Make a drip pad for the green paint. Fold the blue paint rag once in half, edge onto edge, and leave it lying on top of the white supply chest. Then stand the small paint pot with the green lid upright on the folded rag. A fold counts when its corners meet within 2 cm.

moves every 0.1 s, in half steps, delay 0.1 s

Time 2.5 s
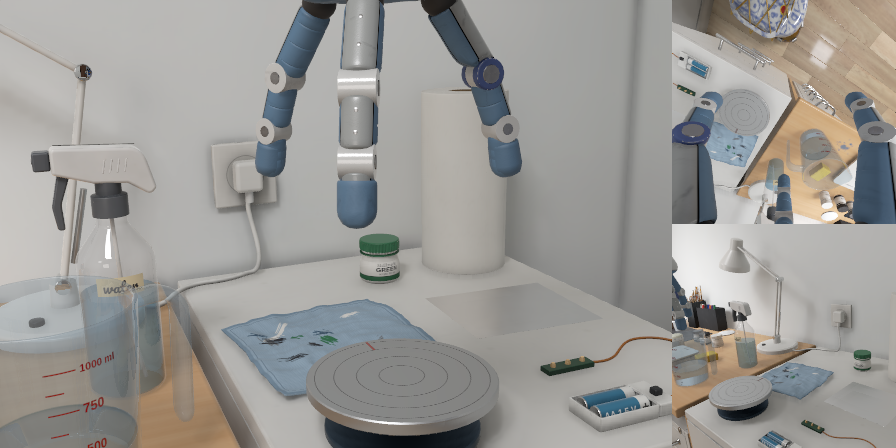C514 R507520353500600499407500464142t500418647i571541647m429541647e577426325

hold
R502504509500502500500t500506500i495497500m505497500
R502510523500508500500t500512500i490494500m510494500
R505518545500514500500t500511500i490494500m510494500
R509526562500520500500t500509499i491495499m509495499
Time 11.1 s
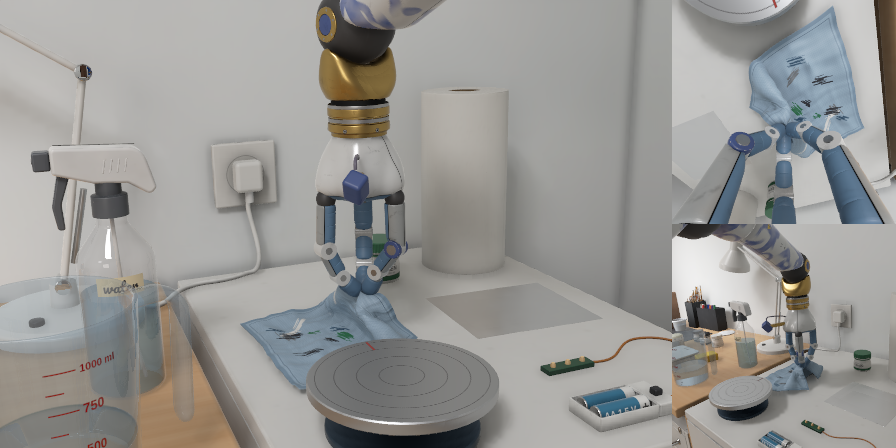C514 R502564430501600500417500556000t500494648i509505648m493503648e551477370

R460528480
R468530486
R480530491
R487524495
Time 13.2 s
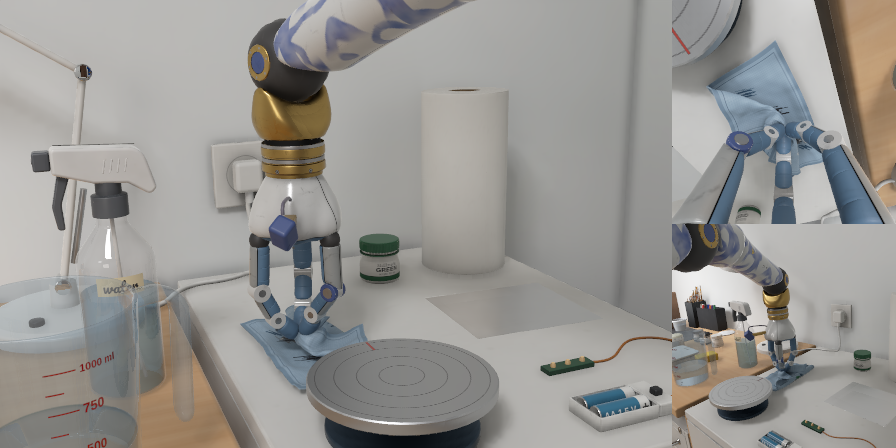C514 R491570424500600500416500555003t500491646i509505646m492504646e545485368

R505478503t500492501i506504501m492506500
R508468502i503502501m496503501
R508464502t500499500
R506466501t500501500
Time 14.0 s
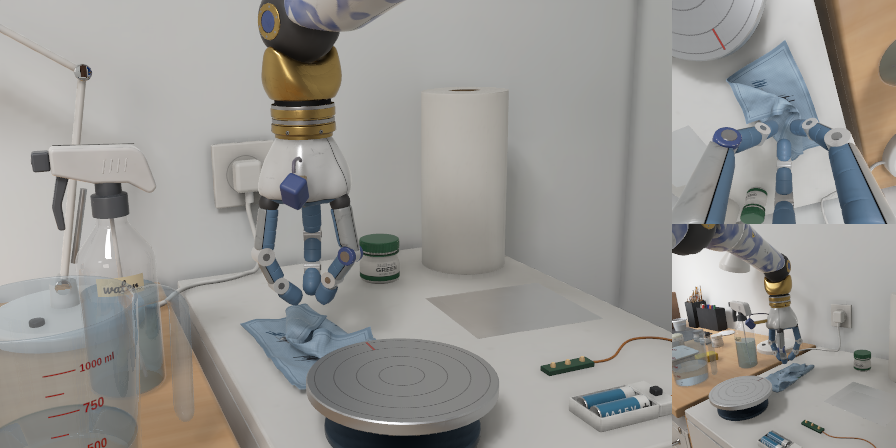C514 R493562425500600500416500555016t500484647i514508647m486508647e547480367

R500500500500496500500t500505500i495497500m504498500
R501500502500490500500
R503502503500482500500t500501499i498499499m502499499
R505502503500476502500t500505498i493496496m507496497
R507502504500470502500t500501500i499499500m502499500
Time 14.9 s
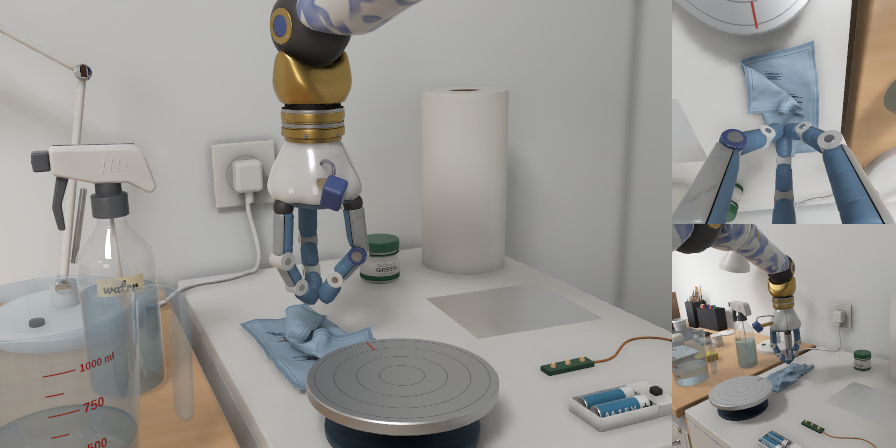C514 R495563427497600499403497523000t500492645i506503645m493504644e550479370

R507504506501462502500t500498501
R509504506499462504500
R509504506499462504500
R509504506500462502500
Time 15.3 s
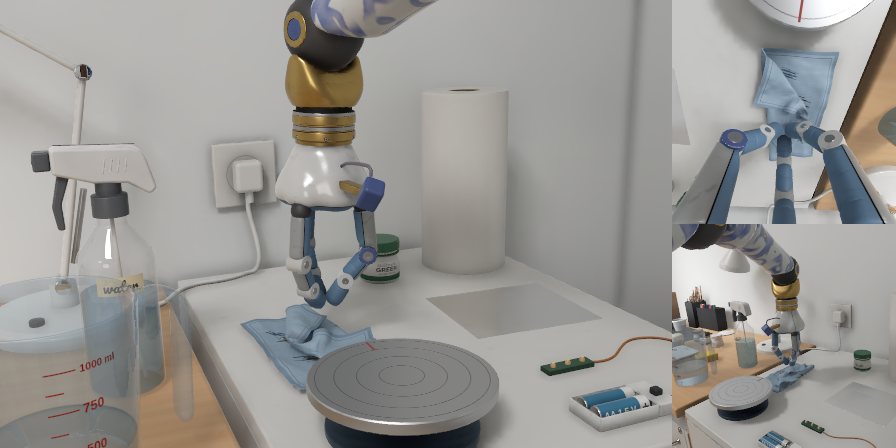C514 R496564428495600498400495492004t500489646i509505647m491505646e552478372

R507504506500462502500
R509506506501462504500
R507506504501466504500
R507510504500470502500
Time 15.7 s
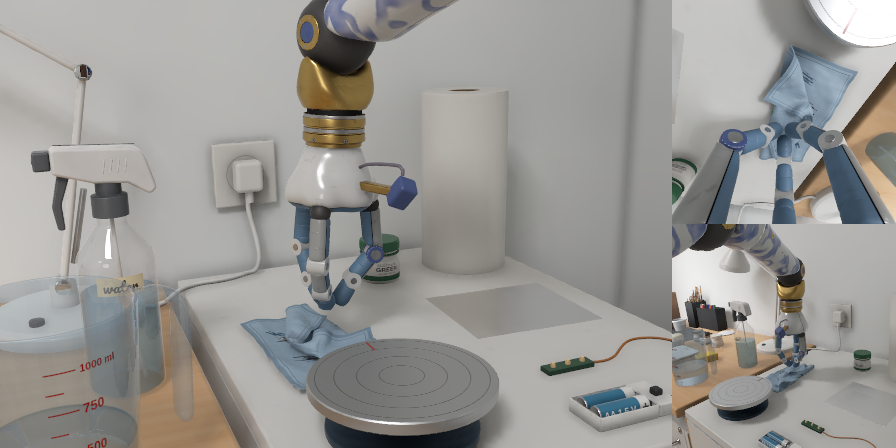C514 R498565429493600497405493469004t500489646i509505647m491505646e555479374

R503516503500476502500
R500528500500486500500
R497536497
R493536496
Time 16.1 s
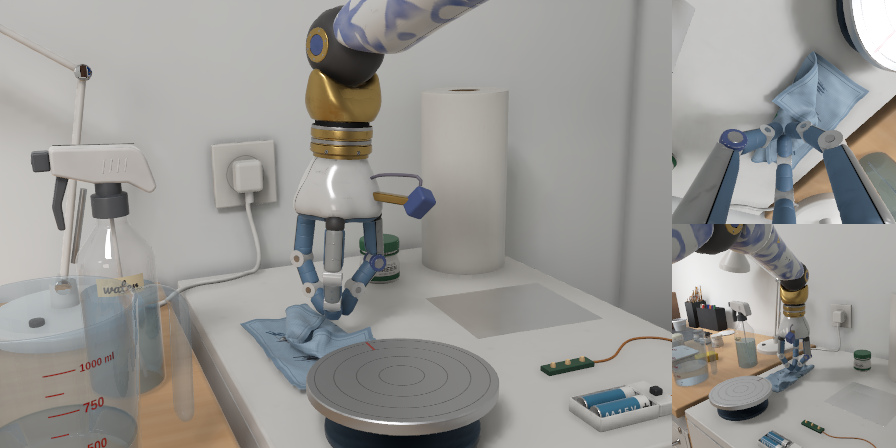C514 R498571429493600496411492456004t500489646i509505647m491505646e555482375

R493528496
R495514497
Rt500497500i503502500m497501500
R494500499t500495500i504502500m496502500
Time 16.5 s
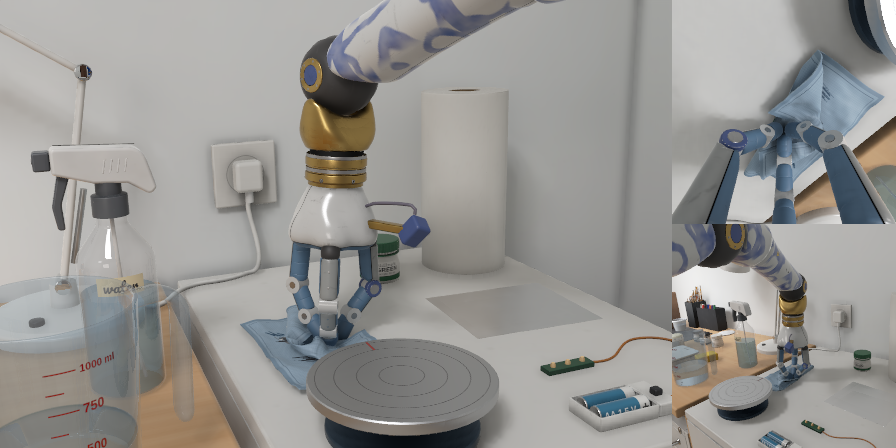C514 R497575429493600496411492456005t500489646i509505647m491506646e554485375

R491500496i503501500m497501500
R489500495t500491500i506503500m494504500
R491500496t500494501i503502500m497502500
R491500496t500489500i507504500m493504500
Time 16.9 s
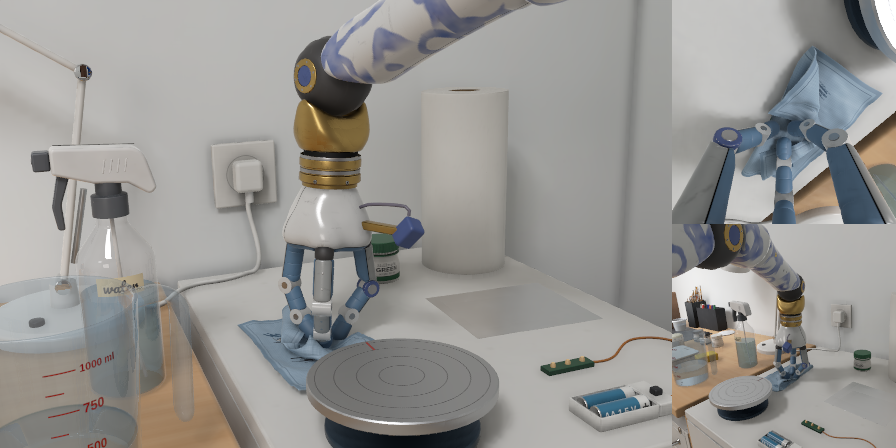C514 R495574428493600496411492456016t500482646i513508646m487508646e552486374

R489498493t500493501i504502500m496502500
R489500493500500498500t500488500i507504500m493504500
R489500495503500497500t500493500i504503500m496502500
R489500495t500489499i508505500m492504500
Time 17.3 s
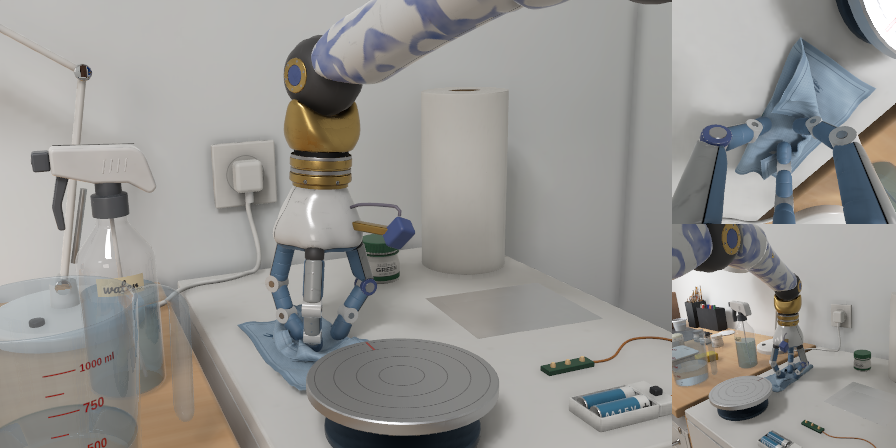C514 R493574427494600496411493456033t500472646i520511646m480511646e551487373

R489500495500500498500t500493500i505503500m495503500
R489500495500500498500t500490500i508505500m492505500
R489500493t500499500
R489500493t500495500i509505500m491505500
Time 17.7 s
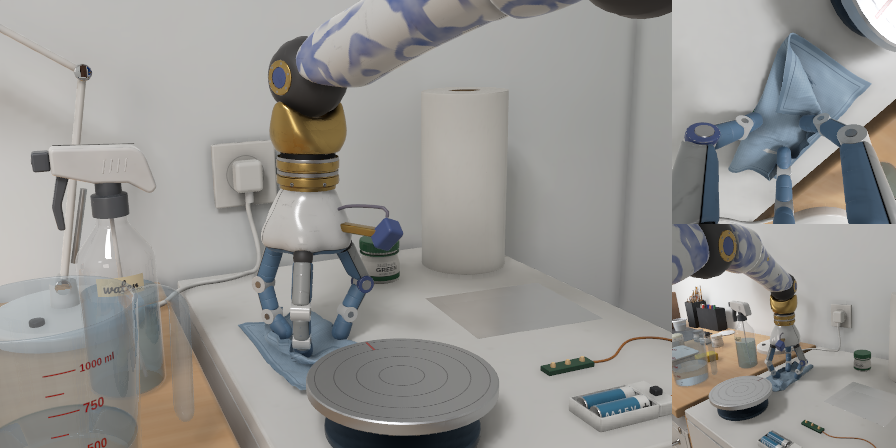C514 R491574426496600497410495456051t500461646i527516646m473516646e549489372

R489500495500500498500t500500501i506503500m494503500
R489500495t500494500i509505500m491505500
R489500495t500498500i504502500m496502500
R489498493t500492500i507504500m493504500
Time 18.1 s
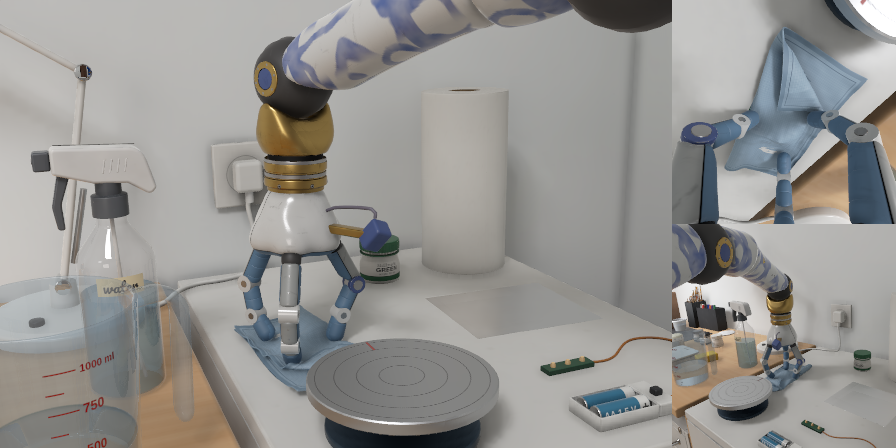C514 R489574424497600497410496456066t500458646i535520646m465520646e547491371

R489498495502500500500t500497500i503501500m497502500
R489500495t500493500i507504500m493504500
R489500495500500498500t500498500i503502500m497502500
R489500493t500493500i506504500m494504500
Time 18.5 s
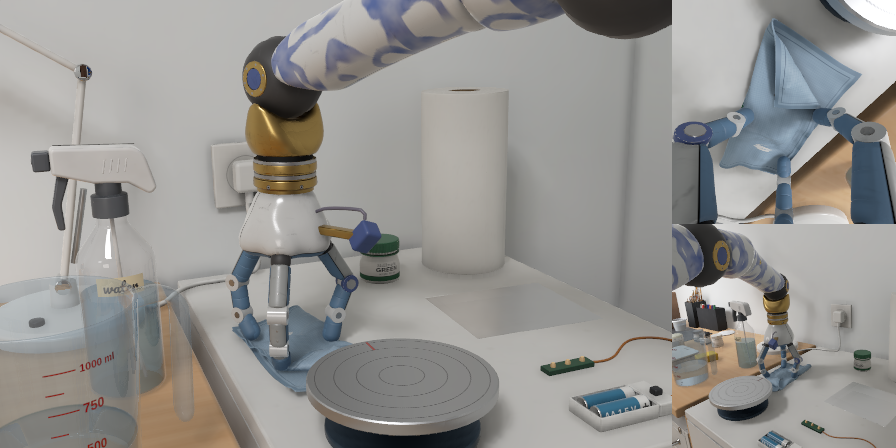C514 R486574423497600498410497456081t500451646i542524647m458524646e545493370

R491500494t500490500i509506500m491506500
R495498497t500485500i514508500m486508500
R498500500
Rt500493500
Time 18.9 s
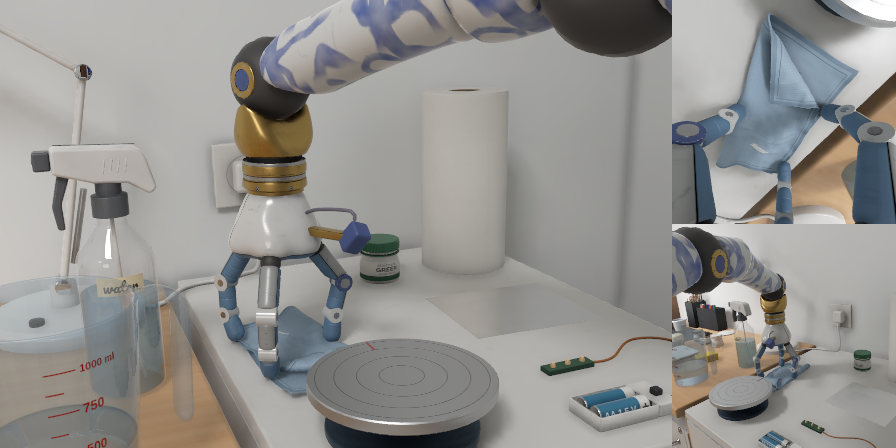C514 R485574422498600498410497456105t500439647i552530647m448530647e544494370

R500500500
hold
hold
R500494500
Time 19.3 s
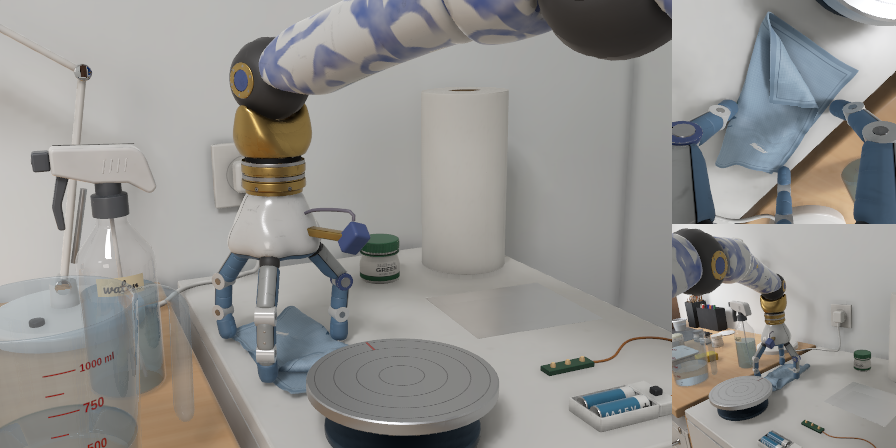C514 R484574422498600498410497456113t500435647i556532647m444532646e544494370

R500484500
R500478500
R500478500t500502500i499500500m501499500
R503478497502500499500t500508500i495497500m506497500
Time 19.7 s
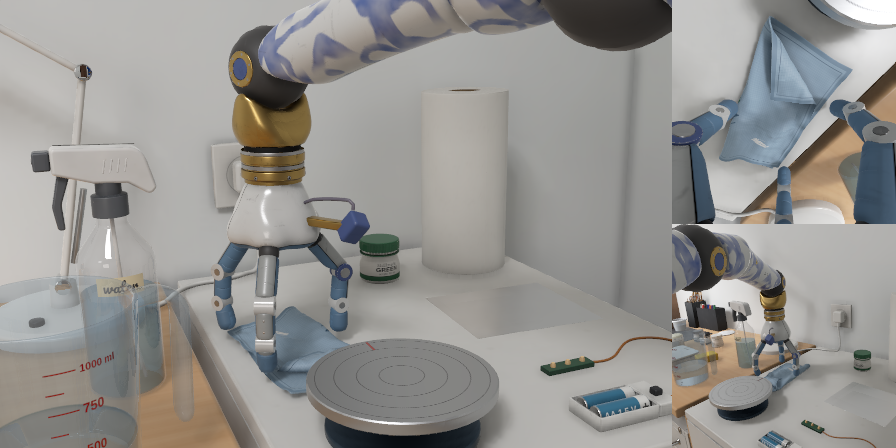C514 R484571423498600498410497456113t500435647i556532647m444532646e545493369

R506478491t500513500i490494500m511494500
R510482486503500497500i489494500m511494500
R509488488i489494500m511494500
R509492488t500503500i490494500m511494500
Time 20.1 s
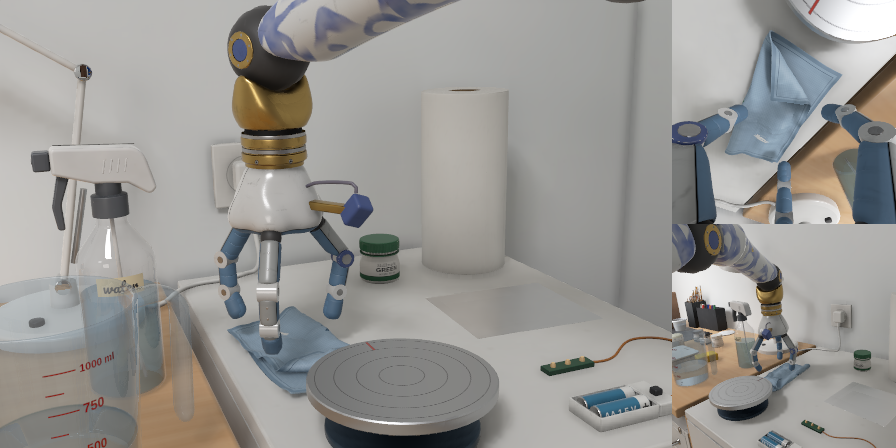C514 R486567420500600500410500456085t500448647i543525647m457525646e545484368

R511494490t500503500i490494500m510494500
R511498490t500506500i490494500m510494500
R511500490t500509500i490494500m510494500
R511500490t500512500i490494500m510494500
